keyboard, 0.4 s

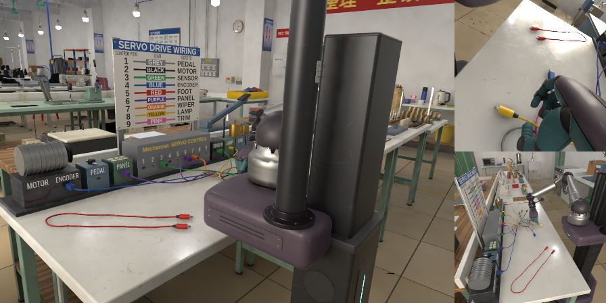R 99 364 1040, 12 98 -13, -74 0 -67, 15, tips 17 26 106, 18 68 108, 7 44 74, -10 40 66, -22 40 59. Base. Camera 403, 1 25 97, 100 -4 0

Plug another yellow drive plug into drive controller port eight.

> d1 f2 s1 x1
